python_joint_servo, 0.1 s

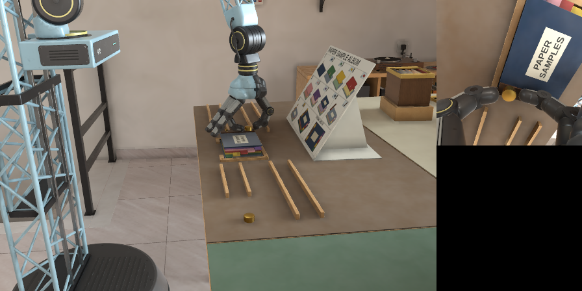R joints -13 50 -22 118 49 22 112, 615 -50 40, 0 -1 -100, -94 -35 0, 31, tips 0 -28 158, 30 124 157, 0 26 160, -30 121 160. Torso joints 665. Camera 526 -1330 448, -1 94 -34, 100 -1 -3
arm.servo_j([-0.231, 0.873, -0.377, 2.051, 0.850, 0.376, 1.956])
arm.gripper.move(0.031)
arm.move_thumb(0.000, -0.028, 0.158)
arm.move_index(0.030, 0.124, 0.157)
arm.move_middle(0.000, 0.026, 0.160)
arm.move_ring(-0.030, 0.121, 0.160)
torso.move(0.665)

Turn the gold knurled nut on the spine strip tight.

arm.servo_j([-0.230, 0.874, -0.378, 2.051, 0.854, 0.379, 1.961])
arm.gripper.move(0.032)
arm.move_thumb(0.000, -0.029, 0.159)
arm.move_middle(0.000, 0.025, 0.160)
arm.move_ring(-0.030, 0.126, 0.156)
